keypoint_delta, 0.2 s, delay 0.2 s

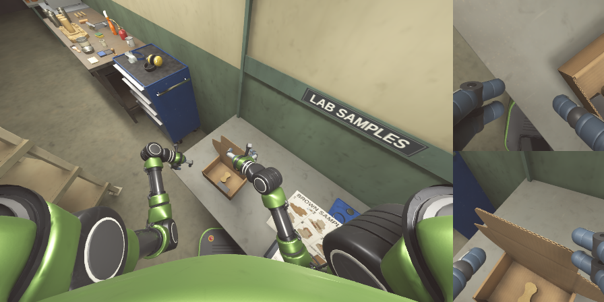R 69 601 369, 1 60 80, 98 13 -12, 79, tips 0 -49 145, 12 48 147, -12 47 146. L -244 788 389, 8 99 15, 99 -10 8, 44, tips 0 31 146, 12 -30 146, -12 -30 147. Base. Head 0 58. Camera 974, 0 85 53, 100 0 0

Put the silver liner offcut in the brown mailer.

R538499519510515496520463517t500500500i500500500m500500500 L500500500495501500504500501t500500500i500500500m500500500 B500500500
